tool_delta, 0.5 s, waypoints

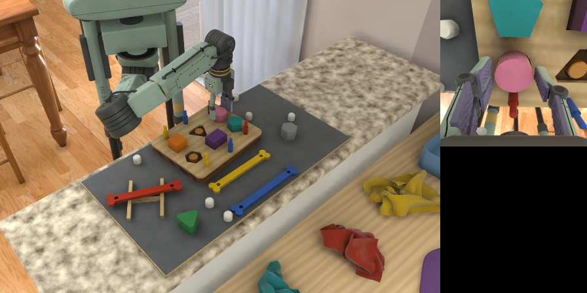R -2 877 1131, 0 100 1, -67 1 -74, 55. Base. Camera 954, 0 68 74, 100 0 0

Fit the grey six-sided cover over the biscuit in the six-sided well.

R558468464499501504500 B500500500
